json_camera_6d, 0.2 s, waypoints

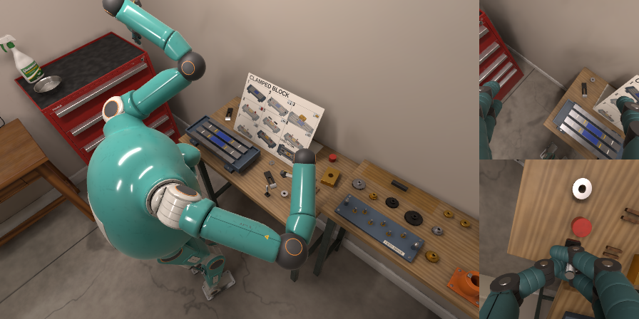R 236 143 1101, 12 61 78, 40 -75 53, 0, tips 0 0 141, 12 -2 143, -12 -2 143. L -334 -479 1132, 25 5 97, 97 4 -26, 126, tips 0 75 145, 12 -74 147, -12 -74 147. Base. Camera 1066, -11 -62 -78
{"right": {"position": [0.236, 0.143, 1.101], "rotation": [-0.910, -0.245, 0.335, 0.396, -0.751, 0.529], "gripper": 0.000, "thumb": [0.000, 0.000, 0.141], "index": [0.012, -0.002, 0.143], "middle": [-0.012, -0.002, 0.143]}, "left": {"position": [-0.334, -0.479, 1.132], "rotation": [0.053, -0.998, 0.034, 0.966, 0.042, -0.255], "gripper": 0.126, "thumb": [0.000, 0.075, 0.145], "index": [0.012, -0.074, 0.147], "middle": [-0.012, -0.074, 0.147]}, "base": [0.000, 0.000, 0.000]}

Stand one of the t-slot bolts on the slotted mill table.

{"right": {"position": [0.213, 0.118, 1.112], "rotation": [-0.962, -0.123, 0.243, 0.246, -0.778, 0.578], "gripper": 0.000, "thumb": [0.000, 0.021, 0.126], "index": [0.012, -0.019, 0.132], "middle": [-0.012, -0.019, 0.132]}, "left": {"position": [-0.334, -0.479, 1.132], "rotation": [0.053, -0.998, 0.034, 0.966, 0.042, -0.255], "gripper": 0.126, "thumb": [0.000, 0.075, 0.145], "index": [0.012, -0.074, 0.147], "middle": [-0.012, -0.074, 0.147]}, "base": [0.000, 0.000, 0.000]}
